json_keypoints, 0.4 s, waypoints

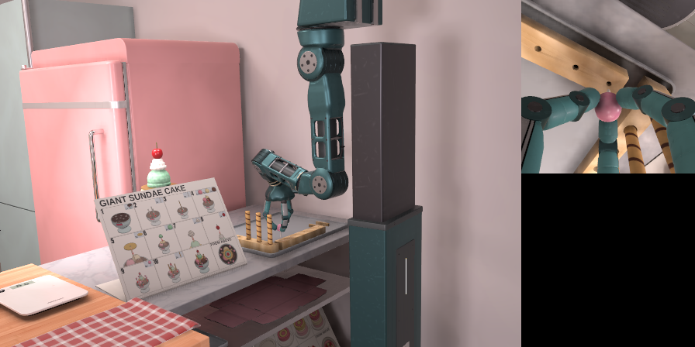R 314 -95 85, 0 0 -100, 7 100 0, 19, tips 0 -17 153, 15 9 153, -16 9 152. Base. Camera -756 1314 563, 62 -76 -16, -78 -63 -4
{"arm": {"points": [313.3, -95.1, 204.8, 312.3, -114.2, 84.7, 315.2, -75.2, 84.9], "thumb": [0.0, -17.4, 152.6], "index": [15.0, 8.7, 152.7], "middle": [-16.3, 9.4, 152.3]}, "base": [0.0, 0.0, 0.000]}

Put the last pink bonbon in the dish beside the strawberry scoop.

{"arm": {"points": [353.5, -81.6, 279.0, 356.6, -98.9, 159.7, 356.2, -75.1, 158.6], "thumb": [0.0, -12.3, 151.1], "index": [7.0, 3.7, 149.7], "middle": [-9.3, 5.4, 149.3]}, "base": [0.2, 0.0, 0.000]}
